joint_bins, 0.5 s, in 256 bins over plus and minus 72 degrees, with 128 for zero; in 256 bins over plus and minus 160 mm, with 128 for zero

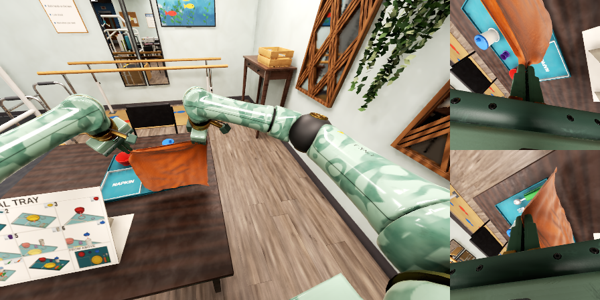R joints 88 18 -78 80 91 -106 -156, 614 -90 326, 43 -5 -90, -83 36 -42, 2. L joints 87 31 -75 79 92 -94 118, 642 180 329, 44 -5 -90, -60 73 -33, 2. Torso joints 376. Base. Head -18 40. Camera 134 -26 677, 73 -24 -64, -31 -95 0

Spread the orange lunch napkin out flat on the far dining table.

121 135 122 150 135 124 147 0 120 141 123 153 131 125 143 12 128 128 128 128 128 128
